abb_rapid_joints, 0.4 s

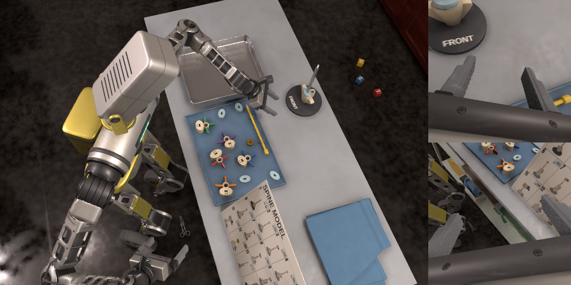R joints -23 54 46 127 -62 93 -75, 283 -286 262, 18 78 -60, 95 3 32, 110. L joints 1 70 -17 116 -152 51 52, 480 390 117, 73 10 -67, 13 -99 -1, 65. Torso joints 422. Base. Camera 472 -455 1477, -12 41 -91, 95 30 1
T_ROB_R: MoveAbsJ [-23.0,54.0,46.0,126.7,-61.7,93.5,-74.8], vmax, fine, tool0;
T_ROB_R: g_MoveTo 110.0;
T_ROB_L: MoveAbsJ [1.3,69.5,-17.1,116.3,-151.5,51.1,52.2], vmax, fine, tool0;
T_ROB_L: g_MoveTo 64.7;
Set_torso [422.0];
Set_base [0.0,0.0,0.0];

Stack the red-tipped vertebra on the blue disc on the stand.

T_ROB_L: MoveAbsJ [-12.1,80.5,-13.7,127.0,-149.8,37.7,50.6], vmax, fine, tool0;
Set_base [-0.1,0.0,0.0];
